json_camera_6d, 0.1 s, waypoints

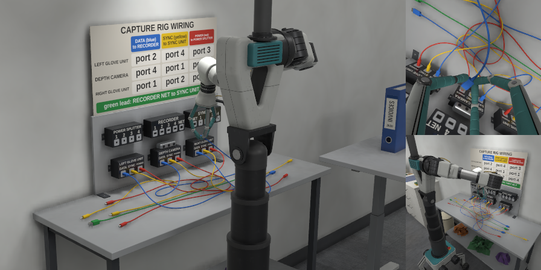R -4 7 2455, -11 87 48, -72 26 -64, 9, tips 0 -17 199, 4 5 196, -6 7 198. Base. Camera 843, 1 -97 -26
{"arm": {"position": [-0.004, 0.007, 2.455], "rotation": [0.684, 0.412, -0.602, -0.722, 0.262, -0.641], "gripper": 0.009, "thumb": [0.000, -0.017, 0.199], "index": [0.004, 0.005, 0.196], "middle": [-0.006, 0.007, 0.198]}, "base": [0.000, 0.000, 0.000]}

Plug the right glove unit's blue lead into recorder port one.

{"arm": {"position": [-0.104, -0.005, 2.421], "rotation": [0.804, 0.381, -0.457, -0.570, 0.275, -0.775], "gripper": 0.000, "thumb": [0.000, -0.004, 0.195], "index": [-0.004, -0.001, 0.192], "middle": [0.006, -0.004, 0.192]}, "base": [0.000, -0.001, 0.000]}
